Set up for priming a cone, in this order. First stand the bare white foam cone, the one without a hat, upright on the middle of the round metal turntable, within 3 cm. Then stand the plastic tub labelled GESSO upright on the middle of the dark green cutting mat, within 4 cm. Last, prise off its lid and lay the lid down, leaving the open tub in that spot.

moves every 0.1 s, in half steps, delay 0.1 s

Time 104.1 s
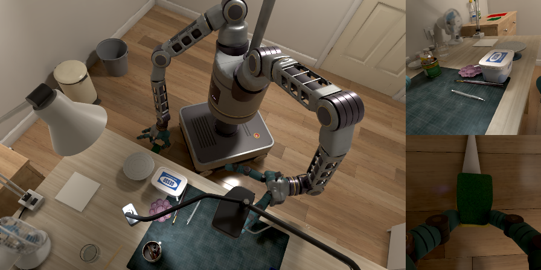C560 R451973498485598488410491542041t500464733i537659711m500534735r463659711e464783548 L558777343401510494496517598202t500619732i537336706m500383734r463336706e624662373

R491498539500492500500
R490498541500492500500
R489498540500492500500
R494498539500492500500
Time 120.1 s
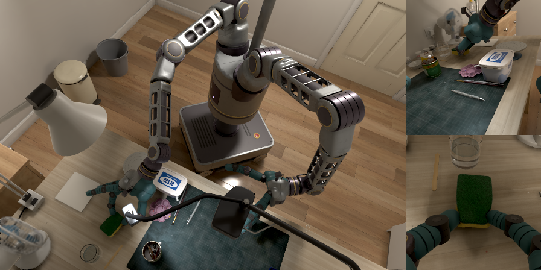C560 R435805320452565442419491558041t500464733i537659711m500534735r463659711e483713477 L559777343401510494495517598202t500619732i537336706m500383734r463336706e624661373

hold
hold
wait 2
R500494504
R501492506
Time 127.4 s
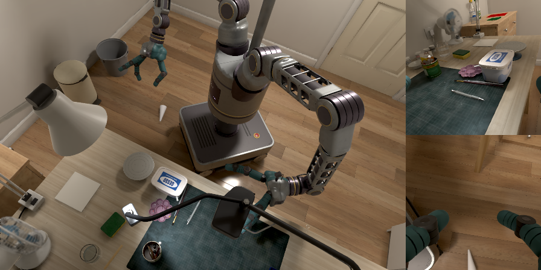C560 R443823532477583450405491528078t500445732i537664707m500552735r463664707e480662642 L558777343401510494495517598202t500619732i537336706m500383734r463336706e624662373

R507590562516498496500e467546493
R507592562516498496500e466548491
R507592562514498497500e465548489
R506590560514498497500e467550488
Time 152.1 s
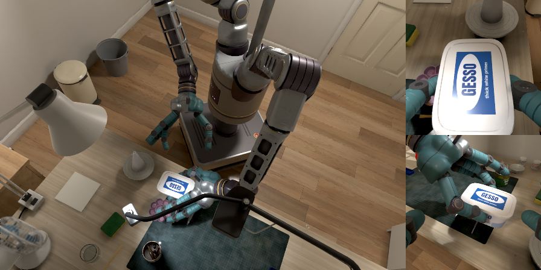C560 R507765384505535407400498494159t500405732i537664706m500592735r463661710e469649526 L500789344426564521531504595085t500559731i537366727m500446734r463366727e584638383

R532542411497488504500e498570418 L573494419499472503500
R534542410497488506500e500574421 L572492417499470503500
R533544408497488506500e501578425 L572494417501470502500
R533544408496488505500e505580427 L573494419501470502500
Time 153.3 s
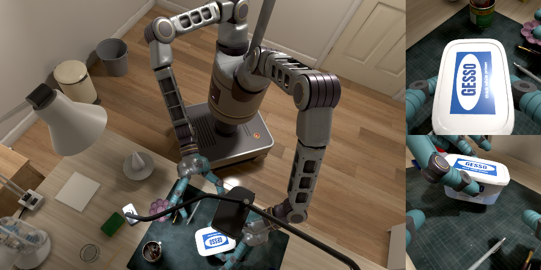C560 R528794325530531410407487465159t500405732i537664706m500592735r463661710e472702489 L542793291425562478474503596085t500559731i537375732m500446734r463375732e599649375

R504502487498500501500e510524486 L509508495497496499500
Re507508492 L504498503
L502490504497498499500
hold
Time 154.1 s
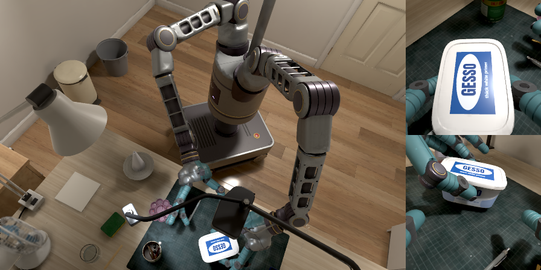C560 R529796322530531410407486465159t500405732i537664706m500592735r463661710e473704487 L544796289425562476472504596085t500559731i537375732m500446734r463375732e599651374

hold
hold
hold
L504508503497500504500
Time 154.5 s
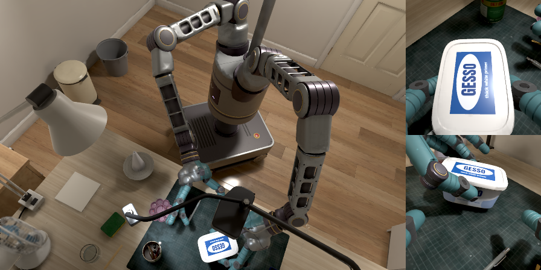C560 R529796322530531410407486465159t500405732i537664706m500592735r463661710e473704487 L543796289425562476473504596085t500559731i537375732m500446734r463375732e599650374

L504520500497500506500
L504524500
L501514502497500504500
L502506504
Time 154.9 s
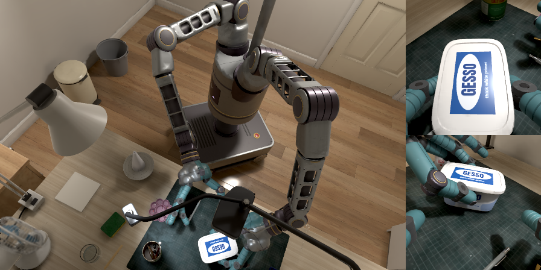C560 R529796322530531410407486465159t500405732i537664706m500592735r463661710e473704487 L543801289423559475473505596085t500559731i537375732m500446734r463375732e600656371

L504500503
L504498503
L502496504
R501496502
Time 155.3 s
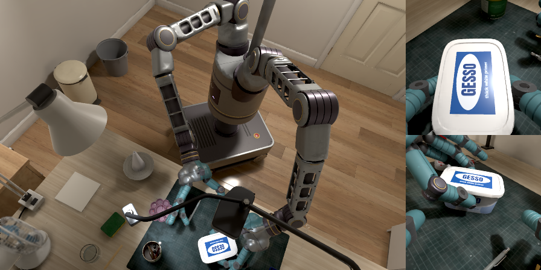C560 R529796322530531410407486465159t500405732i537664706m500592735r463661710e473704487 L543802289423559475472505596085t500559731i537375732m500446734r463375732e601657371

hold
R503496501 L499498503t500487498i500501500m500524495r500501500
R506500490 Lt500496500m500508499
R511508478 Lt500501500i500499500m500499500r500499500
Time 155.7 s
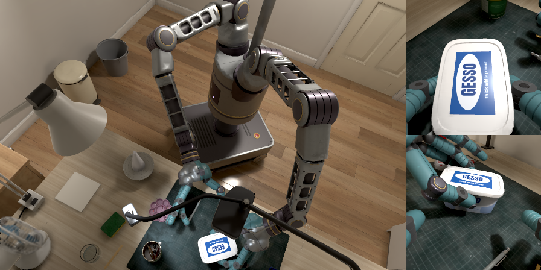C560 R529796322530531410408486464159t500405732i537664706m500592735r463661710e474705487 L543803289423559475472505596085t500559731i537375732m500446734r463375732e601657371

R516512469 Lt500502500i500499500r500499500
R516514469498502501500e526534473 Lt500502500m500499500
R517514468e530532471 L502496504t500503500m500499500
R517514468e531536468 Lt500506500i500493497m500494500r500493497
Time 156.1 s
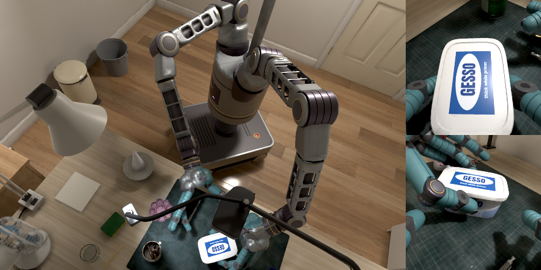C560 R532800315530531410408486464159t500405732i537664706m500592735r463661710e478712482 L543803289423559475472506596090t500561731i537374732m500442735r463374732e600657371

R516510465e533534472 Lt500511501i500478488m500488500r500478488
R516512465500504500500e534534471 Lt500515501i500478487m500483500r500478487
R516514467e535532473 Lt500513500i500480487r500481487
R516508467 L501494502500500500500t500508500i500484488m500493500r500484488
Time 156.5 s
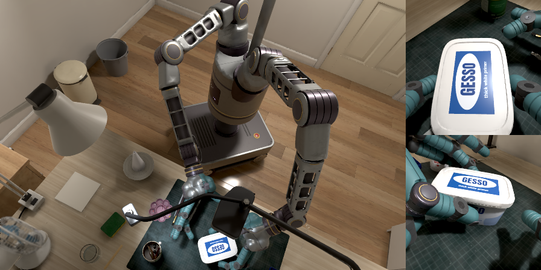C560 R535803307530531410407487465159t500405732i537664706m500592735r463661710e484719477 L543803289423559474472506596116t500573732i537354721m500428735r463354721e601657371

R514506470 L505490504503500494500i500486488r500485488
R513506473 L509484504506502490500i500490492
R513502473 L513478504507502487500i500494495r500494495
R513500473 L516480505509502486500
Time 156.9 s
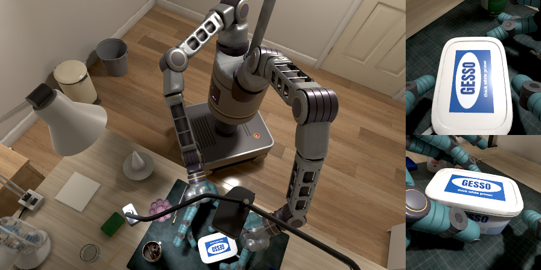C560 R538806300529531410407487465159t500405732i537664706m500592735r463661710e489725474 L545802289426563476473504596125t500578732i537337708m500424735r463338708e599653373

R512500476 L513482504508502485500
R509500475e535524480 L513480504508502485500
R509500479e533522481 L511482503507500487500
R509496482e532516479 L509484504506500490500
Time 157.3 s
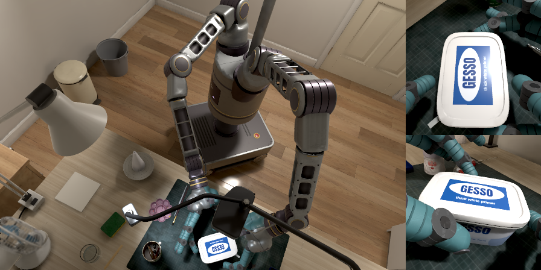C560 R540807294530531410407487465159t500405732i537664706m500592735r463661710e494729471 L548799290433572481474501596125t500578732i537336707m500424735r463336707e595648376

R504498491e524508485
R504496498
hold
R502494504
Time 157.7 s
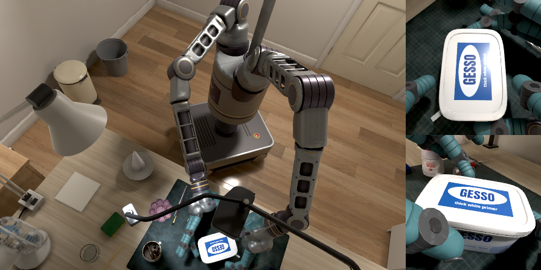C560 R541807292529531409407487466159t500405732i537664706m500592735r463661710e496730469 L549798290435574482474500596125t500578732i537336707m500424735r463336707e594647377

hold
hold
R504492507 L504494503
hold
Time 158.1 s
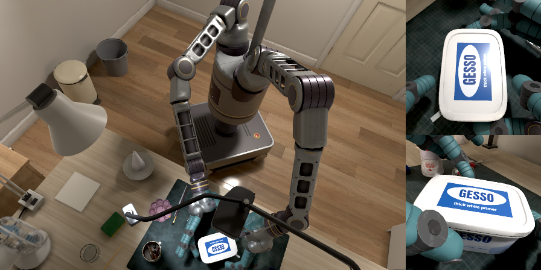C560 R540807292529531409407486466159t500405732i537664706m500592735r463661710e496729469 L549798290435574482474500596125t500578732i537336707m500424735r463336707e594647377

hold
L502496504
hold
hold
R505494506t500506500m500495500r500503497 L501496502t500495500m500505500
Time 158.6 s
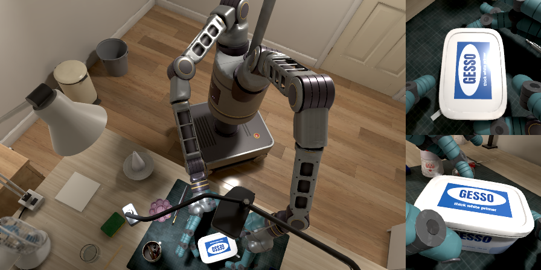C560 R541807292529531409407486466159t500405732i537664706m500592735r463661710e496729469 L549798291435574482474500596125t500578732i537336707m500424735r463336707e594647377

R505492506t500511500m500490500e510494493 L498496501500502500500t500490500m500511500
Rt500511500m500489500 Lt500489500m500511500
Rt500508500m500489500 L501496502t500491500m500512500
Rt500505500m500502500 Lt500490500m500505500
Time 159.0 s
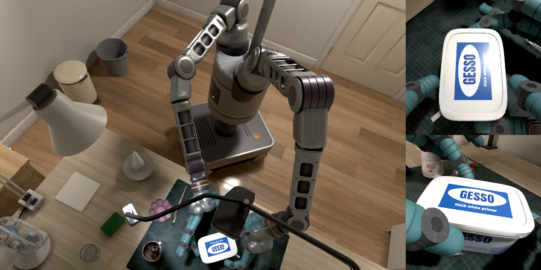C560 R541806292529530409407487466143t500414732i537664706m500585735r463660711e496727469 L549798290435574483475500597106t500569732i537336707m500434735r463336707e594647376

Rt500498501i500498502m500491501r500504497 Lt500497499m500508499r500501501
Rt500511501i500492507m500471500r500499500 Lt500486498i500505504m500526496r500505504
Rt500523501i500490508m500452497r500494505 Lt500474496i500510508m500543491r500510508
Rt500529499i500490508m500452495r500490508 Lt500471495i500510508m500547489r500510509
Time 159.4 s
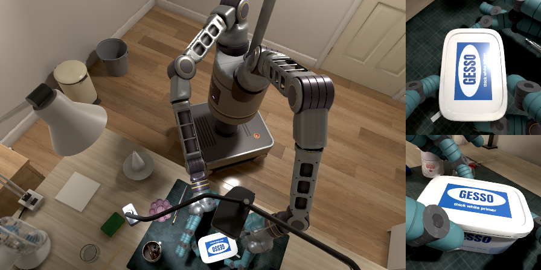C560 R541806292529531409407487466139t500414733i537660710m500581735r463659711e496727469 L549798290435574483475500597101t500566732i537339710m500437734r463339710e594647376

Rt500534498i500490508m500450493r500490508 Lt500467494i500510508m500549488r500510508
Rt500534498i500490507m500451493r500490508 Li500510507r500510507
Ri500489507r500489507 Li500511507r500511507
R503498505500502500500i500489507r500490506 L498490501499498498500i500511507m500549488r500511507
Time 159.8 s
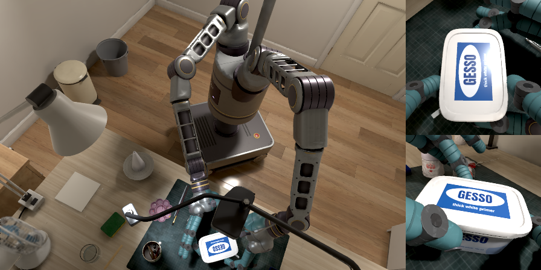C560 R541806292529530409407486466126t500421732i537647720m500575735r463648720e496727469 L550798291435574483475500597100t500566732i537353720m500437734r463353720e594647376

R503500505i500489506r500493504e513498491 L497486499501498497500i500511507r500511507
R503502505i500489506r500491505e516500487 L496482500500500496500i500511506r500511506
R502504504t500532497i500489506m500450491r500491505 L497478499500500496500i500510505r500509505
Rt500532496i500490505m500449490 L500476500501498497500i500507504r500507503
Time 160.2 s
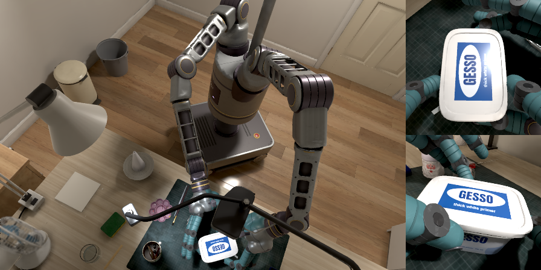C560 R541806292529530409407486466120t500424732i537633728m500572735r463636727e497726468 L549797291437576484475500597100t500565732i537367728m500437734r463366728e593645378

Rt500532496m500450491r500495502 L501482502501498497500i500507503r500506503
R502504504m500450491r500496502 L501482502501500497500
Rr500496502 L504476503501500497500r500504502
Rt500530497r500496502 L506472503
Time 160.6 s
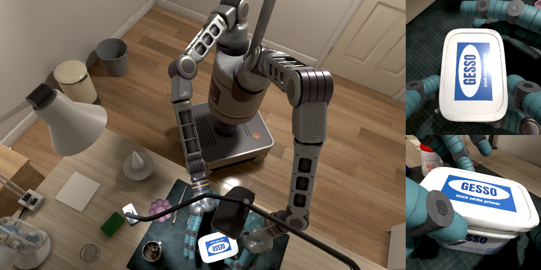C560 R541806292528530409407486466117t500426732i537625732m500572734r463629731e498726468 L549793291439577484475500597100t500565732i537375732m500437734r463373731e592642380

L506472503
L504480503
hold
hold
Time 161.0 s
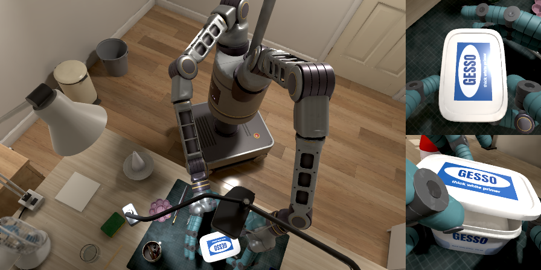C560 R541806292528530409407485467117t500426732i537625732m500571734r463626732e498726467 L550789291439578484474500597100t500565732i537375732m500437734r463375732e592640381

hold
hold
hold
R504500507t500516499m500474498 L513494511
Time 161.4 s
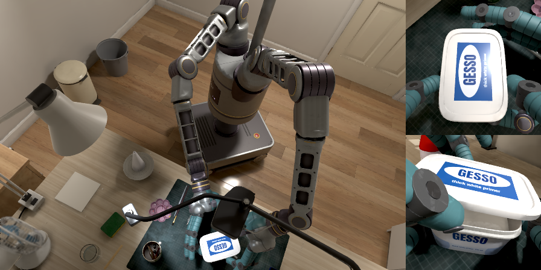C560 R541806292528530409407485467117t500426732i537625732m500571734r463626732e498725467 L550789291439578484474500597100t500565732i537375732m500437734r463375732e592640381

R504498507t500499500m500499500 L526494520499500498500
Rm500501500 L535492524501500497500
Rt500499500m500501500 L534492525501500497500
Rt500499500m500500501 L534492525501500497500
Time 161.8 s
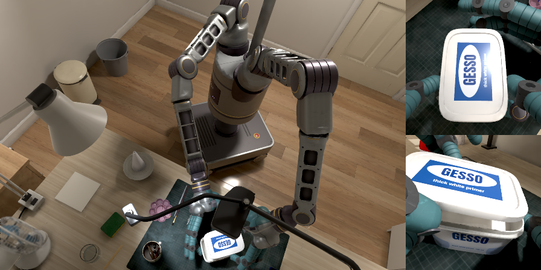C560 R541807292528530409407486467124t500423732i537625732m500575734r463626732e498725467 L556789295440579484474500597100t500565732i537375732m500437734r463375732e594637384

Rt500498500m500501500 L534492527501500497500
Rt500486501i500516492m500510500r500516491 L533492528503502496500
R503494505t500479501i500525486m500522500r500522487 L532492526503502496500
Rt500472499i500526485m500522499r500527483 L531492525
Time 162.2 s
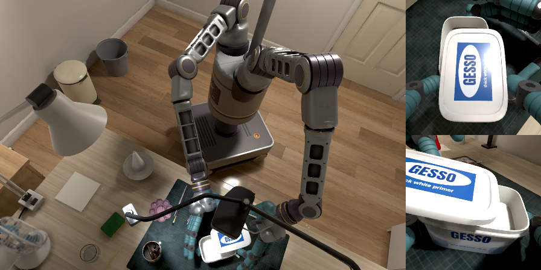C560 R541807292528531409407486467149t500410733i537639725m500587735r463638725e498725468 L563788300442580484474500597100t500565732i537375732m500437734r463375732e596634387

R500492509t500484499i500521485m500510500r500521486 L534494525503500496500
R496490527t500494499i500514489m500499500r500516488 L534494525
R489486548t500503499i500509492r500509492 L534492525
R482478573t500505500i500505495r500504496e451446532 L534492525501502497500
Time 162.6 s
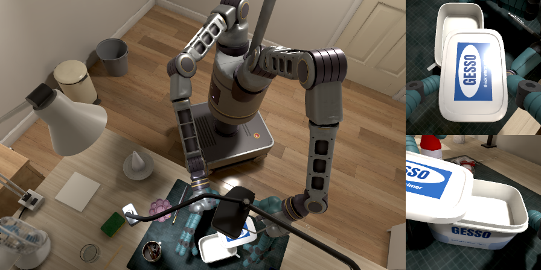C560 R539806297527530409406486467172t500396732i537661710m500596735r463660711e494720469 L570788305444581485474500597100t500565732i537375732m500437734r463375732e598632389

R478470593502498499500t500504500i500503497r500506494e443432541 L534492525e502504495
R477458598506498499500t500504500r500504496e444414545 L532492526503500496500e502498504
R477448595512500496500r500504496e454402546 L532494526
R480436592516500496500e464394548 L533494524500500496500
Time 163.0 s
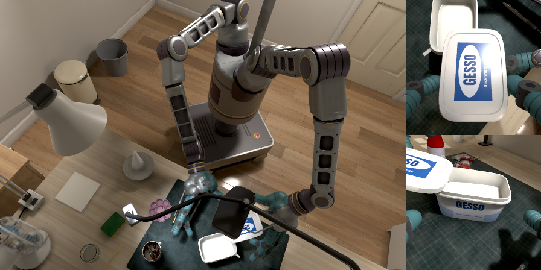C560 R533799316526533409406488469166t500401732i537664707m500596735r463657713e484699478 L577787310445582486474500597100t500565732i537375732m500437734r463375732e600630391

R479430590518502495500r500504496e473386552 L533500524501500493500
R478430588518502495500r500504496e478392557 L529512525502500490500
R479432585518502495500r500504496e481400559 L525526521502500487500
R480436578518500495500r500504497e484414560 L517550516503500480500
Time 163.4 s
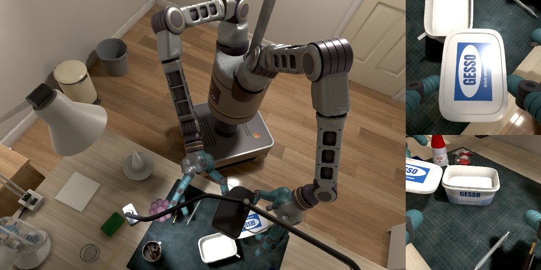C560 R527786335523543413404495472165t500402732i537664707m500596735r463654715e481673489 L583790314450586486474501597100t500565732i537375732m500437734r463375732e600628392

R482442570516500496500r500505496e489424557 L509566509502500474500
R487454552512500498500e497444542 L503562505502500474500
R492468536508500498500r500506494e503462523 L499546503502500478500
R499484519r500506494e502486508 L501532502501498481500
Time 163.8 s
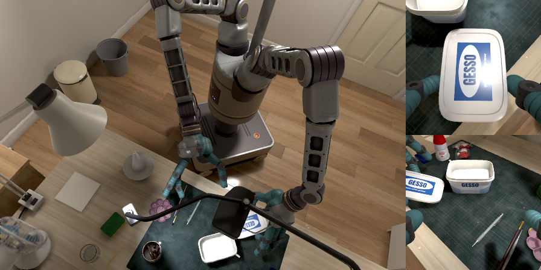C560 R524778347523550416404500474165t500402732i537664707m500596735r463658712e481658499 L584803316465593489475502597100t500565732i537375732m500437734r463375732e594632388

R501492506r500506494e498502501 L501522502502498483500
Rr500504496e498510496 L500518504502500483500
L499516503502500483500
L499514503502500486500
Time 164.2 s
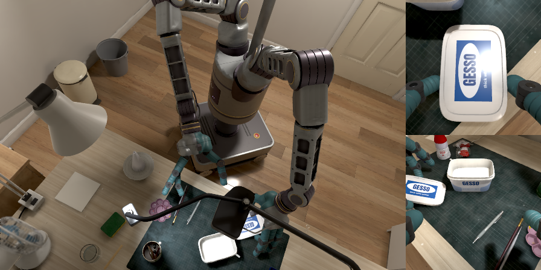C560 R524777348523550417404500473165t500402732i537664707m500596735r463656714e481658499 L585809316476596490474503597064t500553730i537375732m500460731r463375732e587634387

Rr500509492 L500510500501500488500t500481496i500501500m500524493r500501500
Rr500509492 L499504503t500508504i500461475m500475510r500461474
L501500502t500517505m500465511
Rr500506494 Lt500521504i500473482m500465508
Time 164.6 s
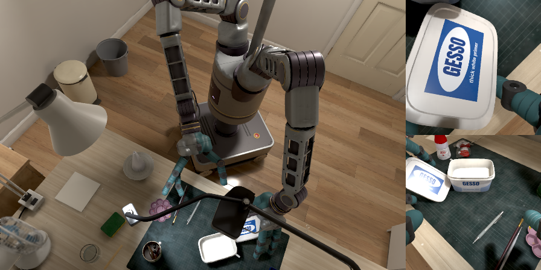C560 R524777347524550417404500473165t500402732i537664707m500596735r463659711e481658499 L585811315481598491474504596053t500543730i537345714m500462733r463346715e584635386

Rr500506494 Lt500519502i500491492m500480502
Lt500511501
Rr500504496 Lt500505500
hold
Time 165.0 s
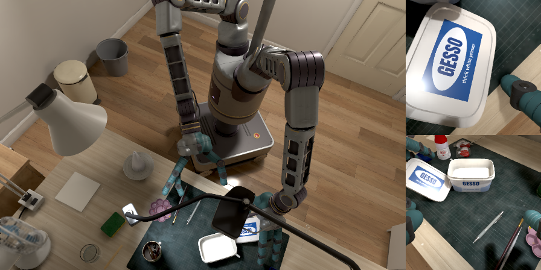C560 R524777347524550417404500473165t500402732i537664707m500596735r463658712e481658499 L585811316481598491474504597090t500560732i537336707m500443735r463336707e584635386

Rr500504496 L502496504499500503500
Rr500504496 L502496504496500509500
Rr500504496 L505496504493502517500
Rr500504496 L507496505493502522500
Rr500508493 L507496505492502524500
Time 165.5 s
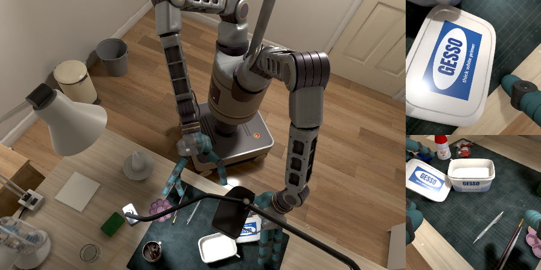C560 R524777347524550417404500473165t500402732i537664707m500596735r463656714e481658499 L585811316473596488475505597090t500560732i537336706m500442735r463336707e592635386

Rr500509492 L506496503492502527500
L506496503490500528500
Rr500506494 L507496505490500528500
Rr500506494 L507498505489500526500
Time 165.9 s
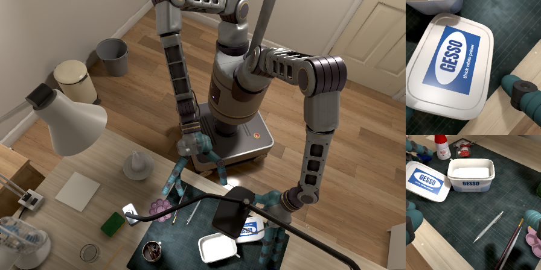C560 R524777347523550417404500473165t500402732i537664707m500596735r463660711e481658499 L585811316457589484475506597090t500560732i537336706m500442735r463336707e603638384

L507498505489502526500
Rr500504496 L507498505492502527500
L509500504492500527500
Rr500504496 L512500505491500525500
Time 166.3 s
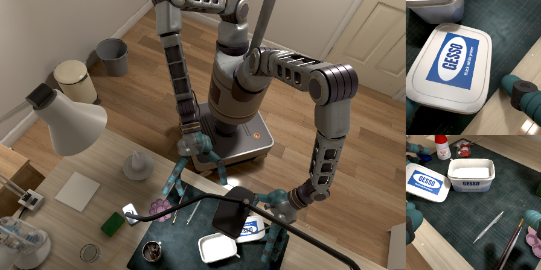C560 R524777347524550417404500473165t500402732i537664707m500596735r463659711e481658499 L586811317441578479476508597090t500560732i537336706m500442735r463336707e613645380

Rr500504496 L520498508490500523500
Rr500504496 L525498509492502520500
Rr500504496 L524498508495500516500
Rr500504496 L523498509497500511500
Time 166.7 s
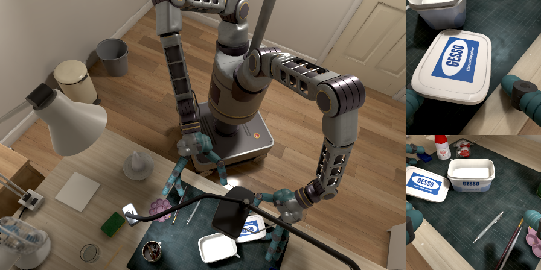C560 R524777348523550417404500473165t500402732i537664707m500596735r463656714e481658499 L589811318430567475476510596090t500560732i537336706m500442735r463336707e621652377

Rr500504496 L523498509497500506500
Rr500504497 L523496509498500505500
L522496507
L522498507499500503500
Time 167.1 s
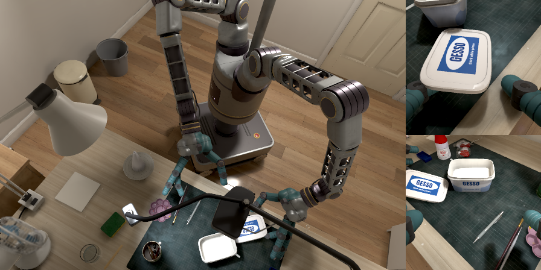C560 R524777348524550417404500473165t500402732i537664707m500596735r463655715e481658499 L594811319427563474475510596090t500560732i537336706m500442735r463336707e625655377

Rr500506494 L520498508499500503500
Rr500506494 L521498509499500503500
Rr500506494 L520496508
Rr500507494 L522496507
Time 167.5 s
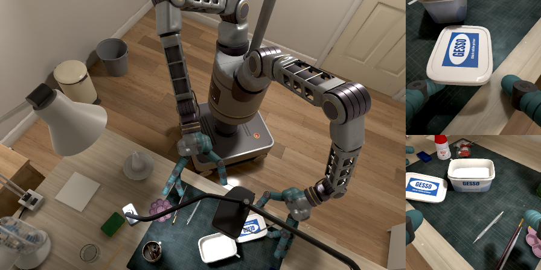C560 R524777347524550417404500473165t500402732i537664707m500596735r463657713e481658499 L598811320426562474475510596090t500560732i537336706m500442735r463336707e627657377

L522496507
L517496507499500503500
Rr500503497 L509496504
hold
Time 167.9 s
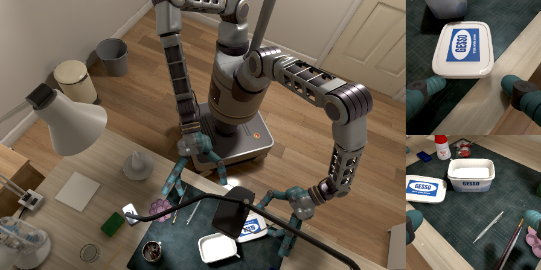C560 R524777348524550417404500473165t500402732i537664707m500596735r463663708e481658499 L602811321425561474475511596090t500560732i537336706m500442735r463336707e629658377

Rr500502498
Rr500504496
L501496502501500497500t500504500m500496500
L501496502504500491500t500509500m500490500
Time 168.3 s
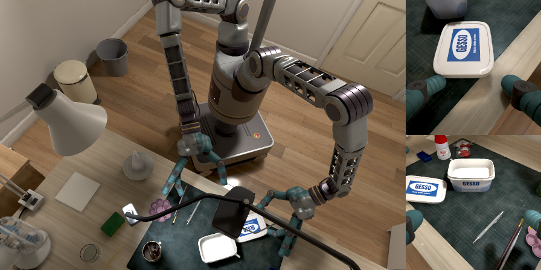C560 R524777347524550417404500473165t500402732i537664707m500596735r463661710e481658499 L602811321425561474475510596090t500561732i537336706m500442735r463336707e629658377

L498496501508500485500t500514500m500486500
Rr500505495 L497496499511498478500t500516500m500486500
L502496499512498476500t500513500
L504496500510500477500t500511500
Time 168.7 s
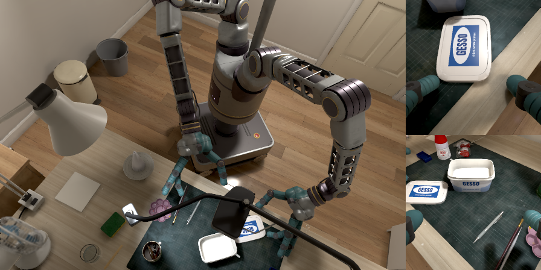C560 R524777347524550417404500473165t500402732i537664707m500596735r463661710e481658499 L602811321433571477475507596118t500574732i537336706m500427735r463336707e621650379

L507498501509500482500t500506500
L514498502505500488500t500502500
L519496501503500492500t500498500
L523494501
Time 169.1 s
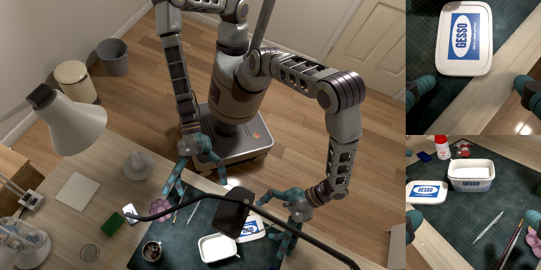C560 R524777347524550417404500473165t500402732i537664707m500596735r463661710e481658499 L604812321442579482475504597127t500581732i537336706m500425735r463336707e617647380

L520494503t500498500
L521494505
L520494503
L522490502499500503500
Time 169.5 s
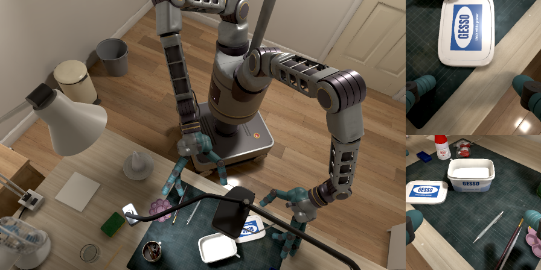C560 R524777347523550417404500473165t500402732i537664707m500596735r463661710e481658499 L608811321443580482475504597126t500579732i537336706m500425735r463336707e618647380

L522480504
L525460509498500505500
L525438514498500510500
L525420518497500515500
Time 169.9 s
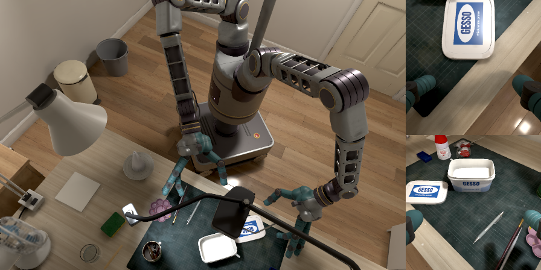C560 R524777347524550417404500473165t500402732i537664707m500596735r463661710e481658499 L613806322441578481475504597126t500579732i537336706m500425735r463336707e621644383

L516410521498502517500
L499404523499502519500
L484406526499502521500
L481412528499502521500
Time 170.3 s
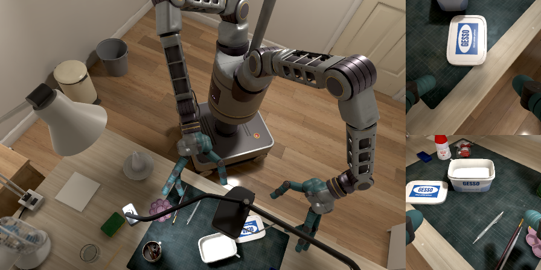C560 R524777348524550417404500473165t500402732i537664707m500596735r463661710e481658499 L614787326432571480475503597126t500579732i537336706m500425735r463336707e622636390

L482420525499502521500
L485438519499502516500
L490462512502502512500
L495482507
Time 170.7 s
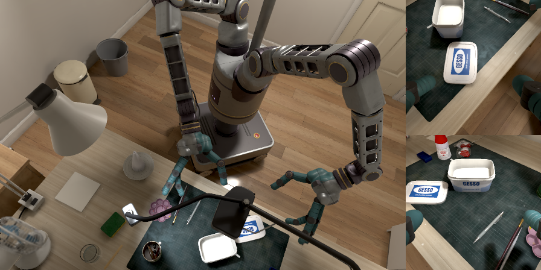C560 R524777348524550417404500473165t500402732i537664707m500596735r463661710e481658499 L611773331425563479474501597126t500579732i537336706m500425735r463336707e622631395

L499494503
hold
hold
hold
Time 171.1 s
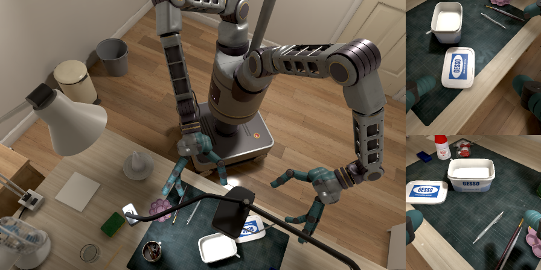C560 R524777347524550417404500473165t500402732i537664707m500596735r463661710e481658499 L610772331424562481475500597126t500579732i537336706m500425735r463336707e623632395

hold
hold
hold
hold
